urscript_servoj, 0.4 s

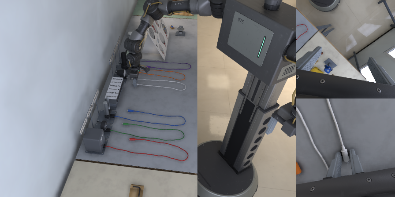R joints 68 57 -112 79 -47 -5 150, 440 -508 864, 0 0 -100, 61 79 0, 20. L joints -18 134 21 114 -68 36 136, 416 452 1332, 0 0 -100, 0 100 0, 110. Torso joints 920. Camera 993 658 1956, -35 -63 -69, -87 48 0
servoj([1.1839, 1.0014, -1.9614, 1.3854, -0.8276, -0.0816, 2.6195]) # right
rq_move(208) # right
servoj([-0.3076, 2.3357, 0.3720, 1.9901, -1.1925, 0.6304, 2.3815]) # left
rq_move(0) # left
set_torso([0.920])

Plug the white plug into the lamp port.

servoj([1.1833, 1.0008, -1.9610, 1.3838, -0.8277, -0.0808, 2.6189]) # right
rq_move(254) # right
